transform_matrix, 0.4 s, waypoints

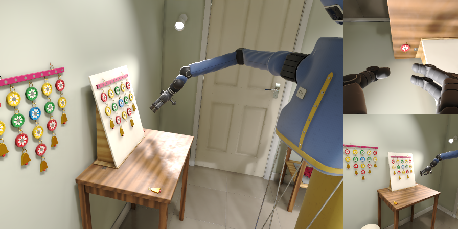R 755 -742 176, 61 -15 -78, 35 93 9, 47, tips 0 -35 159, 15 34 160, -15 34 160. Base. Camera 771 805 720, -9 -93 -35, -100 7 6
matrix: -0.713 0.350 0.608 0.755 0.329 0.932 -0.151 -0.742 -0.619 0.093 -0.780 0.176; gripper: 0.047; thumb: 0.000 -0.035 0.159; index: 0.015 0.034 0.160; middle: -0.015 0.034 0.160
base: 0.000 0.000 0.000

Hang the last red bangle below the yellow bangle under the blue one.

matrix: -0.831 0.453 0.324 0.793 0.463 0.885 -0.049 -0.802 -0.309 0.109 -0.945 0.133; gripper: 0.048
base: 0.000 0.000 -0.001
